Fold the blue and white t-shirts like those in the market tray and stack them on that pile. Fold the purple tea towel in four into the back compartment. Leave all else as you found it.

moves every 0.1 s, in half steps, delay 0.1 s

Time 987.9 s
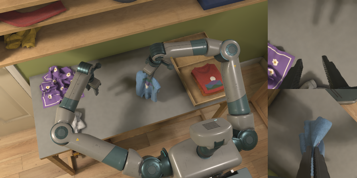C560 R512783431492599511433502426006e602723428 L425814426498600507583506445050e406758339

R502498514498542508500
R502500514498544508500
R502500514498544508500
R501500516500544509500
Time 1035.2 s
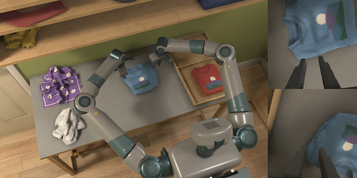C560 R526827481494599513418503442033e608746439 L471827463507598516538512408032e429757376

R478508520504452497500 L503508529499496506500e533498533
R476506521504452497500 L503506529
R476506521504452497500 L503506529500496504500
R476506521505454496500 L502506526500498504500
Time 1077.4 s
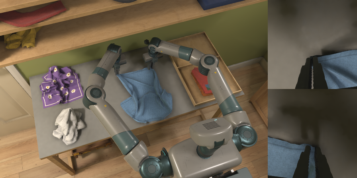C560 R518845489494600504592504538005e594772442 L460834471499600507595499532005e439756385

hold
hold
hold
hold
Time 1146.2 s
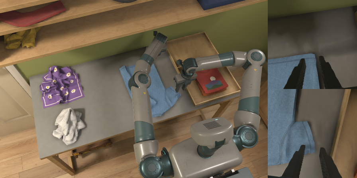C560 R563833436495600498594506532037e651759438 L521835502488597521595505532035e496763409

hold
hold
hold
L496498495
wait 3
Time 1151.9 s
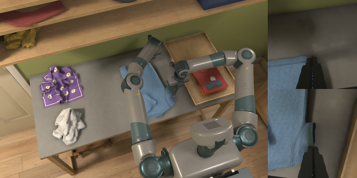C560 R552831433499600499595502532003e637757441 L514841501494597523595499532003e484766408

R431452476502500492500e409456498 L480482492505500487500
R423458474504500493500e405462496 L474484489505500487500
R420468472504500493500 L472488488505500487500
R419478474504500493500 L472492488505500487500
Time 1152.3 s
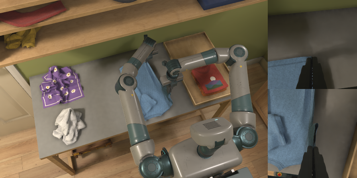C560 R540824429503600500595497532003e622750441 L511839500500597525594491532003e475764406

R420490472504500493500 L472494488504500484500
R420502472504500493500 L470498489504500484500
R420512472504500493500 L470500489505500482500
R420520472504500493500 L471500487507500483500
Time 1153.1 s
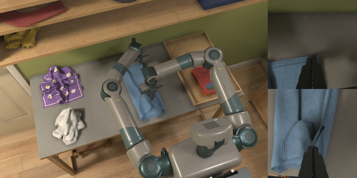C560 R514828421513599503594487532003e589751436 L501839497518594531591473531003e456767398

R443552479504500493500 L478510491505500482500
R447558481504500493500 L478512491505500482500
R456554484504500493500 L481510493506500485500
R469544486 L488508494504500488500
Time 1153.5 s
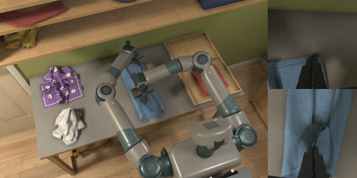C560 R505837419517598504593482532003e576756433 L497841496527591533588463530003e449771395

R484526492
hold
R501502498
hold
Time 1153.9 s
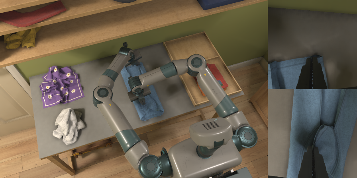C560 R503841418518598505593481532003e572758432 L496842496529590534587461530003e447773394

hold
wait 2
L503500499
R504498500 L505500498
hold
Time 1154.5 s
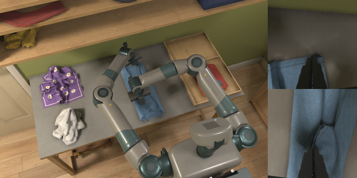C560 R503841418518598505593481532003e572758432 L496842496529590533587461530003e447773394

hold
hold
L503498499
hold
R502498496500500500511 L503498499500500500511
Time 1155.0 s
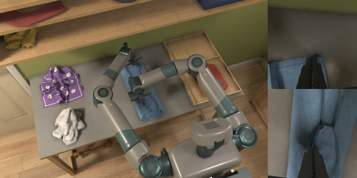C560 R503841418518598505593481532003e573758432 L497842496529590534587461530003e447773394

L501496498
R501496498500500500521 L501496498500500500510
R499496497 L499494497
hold
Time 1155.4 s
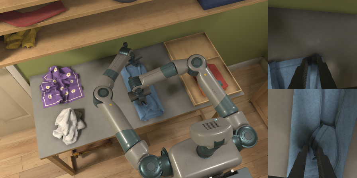C560 R503840418518598505593481532024e572758432 L496842496529590533587461530024e447773394

hold
R501498498 L501496498
R485500494 L488492494
R466500487500500500504 L470490489502500501503
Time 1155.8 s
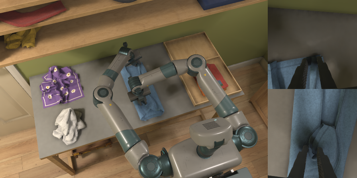C560 R502840418518598505593481532024e572758431 L496842496529590533587461530024e447773393

R451500481 L445486480501504503500
R448498480501500503504 L426484473502510505503e463496472
R461492484500500504500 L424474469503522511500
R481484488501500507504 L430466470505532516500
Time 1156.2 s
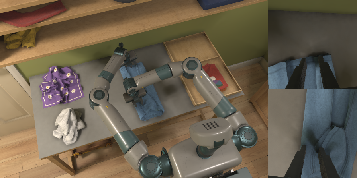C560 R494841415518598505593481532032e565760428 L485840493529590533589462525030e441772389

R498474490498500508500 L441456471507540522500
R507468490497500510504 L449452471506544523505
R510466489497500510500 L457454471505544525500
R511470488498500508508 L465458473505544525500
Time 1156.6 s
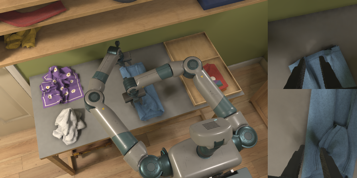C560 R494836414513599504594486532040e567757429 L476833488525592530596473502035e437768385

R512476486498500508500 L475468474504546522500
R514482489499500506509 L482478475503546520500e502484501
R522486493499500506500 L486486475501548516500
R528486494497500505509 L490490472501548516503
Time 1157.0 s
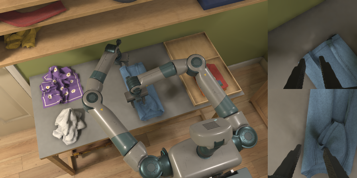C560 R496833412509600503594490532057e571755430 L472829485522594527596484477035e436765384

R536488496497500505500 L492492471499548515500
R540490496497500505509 L496492469499548515500
R542492497499500506500 L500492470499548515500
R542492497499500506507e543494518 L502494470499548515500
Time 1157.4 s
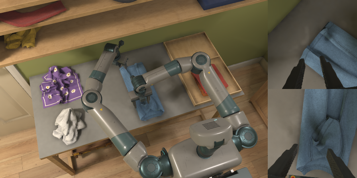C560 R501832411506600502594494532075e578754433 L471828480520596521587492451038e435764383

R539494498e544492516 L504496471499548515500
R535496498498500504506 L508498472500548513500
R532498499498500504500 L508498475499548511500
R529500497498500504505 L508498477497548510500e512498508
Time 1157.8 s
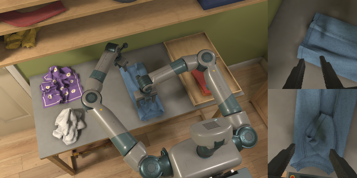C560 R507831411503600502595496532088e585753436 L471827476518597516571498430038e435764383

R526502498498500504500 L508500477498550508500
R524506497498500504505 L510500476498550508500
R523508499 L508502475498550508500
R523508499498500504500 L509504478496548507500
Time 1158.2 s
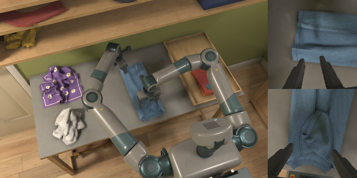C560 R511832411501600501595498532098e590754437 L472828472517598510549500413038e436763384

R519508498 L508504480497542505500
R516506499 L507502486497532505500
L506500489498520504500
R505500498500500500503
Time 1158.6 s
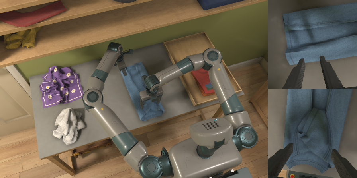C560 R513834411500600500595500532098e592755438 L473829470515599505530500405038e437764385

hold
hold
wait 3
R501512498
R501526498
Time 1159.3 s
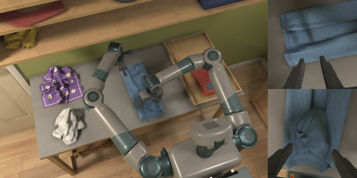C560 R513834411500600500595500532101e592755439 L473829470515599504529500404038e437764385

R502538496
R504542497
R504542497
R504540497
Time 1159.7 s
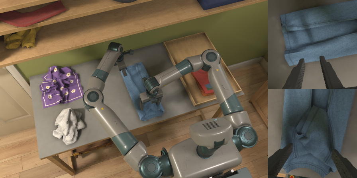C560 R513840411500600500595500532101e592759439 L473829470515599504529500404038e437764385

R502528496499500502500
R501514498
R503504499499500502497
R503498499500500500509
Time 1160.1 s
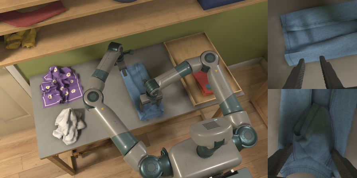C560 R513844411500600500595500532098e592762440 L473829470515599504529500404038e437764385

R503498499
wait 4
R503500499
R503502499
R503504499
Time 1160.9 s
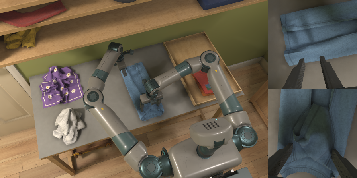C560 R513844411500600500595500532100e592762440 L473829470515599504529500404038e437764385

R503504499
R503504499
R503504499
R503504499
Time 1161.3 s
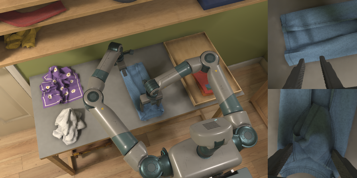C560 R513845411500600500595500532100e592762440 L473829470515599504529500404038e437764385

R502504496
R505502491
R506502485
R510502476
R512502468
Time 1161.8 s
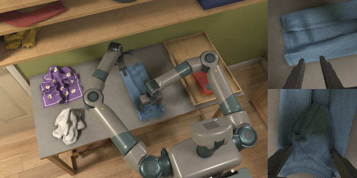C560 R514845409500600500595500532100e591762440 L473829470515599504529500404038e437764385

R513502462500500500500
R515502458
R516502456
R516502456
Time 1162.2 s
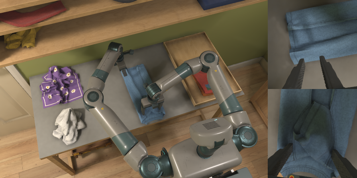C560 R516845404500600501595500532100e591761439 L473829470515599504529500404038e437764385

R517502455
R517502455
R517502455
R515502458
